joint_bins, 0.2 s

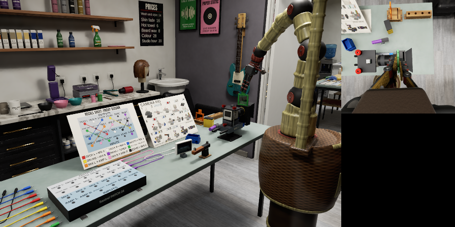R joints 42 -7 30 102 18 41 -49, 463 -316 315, 33 -2 -95, -10 -100 -1, 5. Torso joints 238. Base. Camera -240 1340 629, 61 -74 -27, -77 -64 -1

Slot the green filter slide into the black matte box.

128 128 129 129 129 126 127 0 128 128 128 128
